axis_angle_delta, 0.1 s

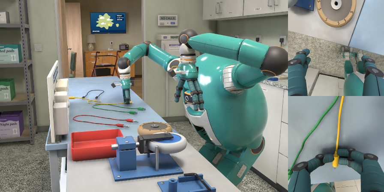R 349 -355 864, -7 3 -100, -31 -95 0, 5, tips 0 -12 128, 12 10 129, -12 11 130. L 362 278 1003, 0 0 -100, 0 -100 0, 126, tips 0 75 145, 12 -74 147, -12 -74 147. Base. Camera 979 1224 1260, -41 -89 -20, -91 42 -1

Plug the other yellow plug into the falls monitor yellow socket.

right position: 0.3 0.2 3.6; rotation: 0.00 0.00 -1.00 4.5; gripper: 0.0; thumb: 0.0 1.9 -1.3; index: 0.0 -1.5 -0.9; middle: 0.0 -1.8 -1.1
left position: 0.0 0.0 0.0
base: 0.0 0.0 0.0
